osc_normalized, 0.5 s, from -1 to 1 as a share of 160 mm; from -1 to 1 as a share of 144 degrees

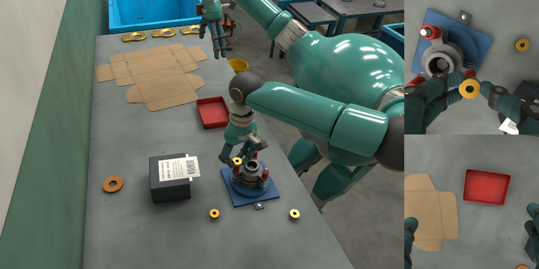R 400 -258 272, 0 0 -100, 0 100 0, 126, tips 0 -75 146, 12 74 147, -12 74 147. L 493 120 124, 1 1 -100, 98 18 2, 16, tips 0 17 144, 12 -16 146, -12 -17 146. Base. Camera 772 549 715, -27 -66 -70, -92 40 -1

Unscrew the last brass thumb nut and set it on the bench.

[0.000, 0.000, 0.000, 0.000, 0.000, 0.000, -1.00, 0.000, 0.000, 0.000, 0.000, 0.000, 0.000, 0.000, 0.000, 0.000, -0.011, 0.011, 0.002, -0.004, -0.004, 0.431, 0.95, 0.000, 0.109, 0.048, 0.000, -0.081, 0.032, 0.000, -0.082, 0.031, 0.000, 0.000, 0.000]
